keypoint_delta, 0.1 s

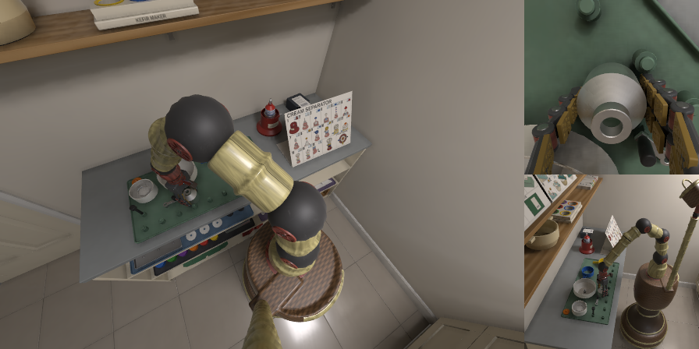R -348 789 364, 0 100 0, -31 0 -95, 67. Base. Camera 820, 0 85 53, 100 0 0

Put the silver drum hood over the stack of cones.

R500500500497500491503500509
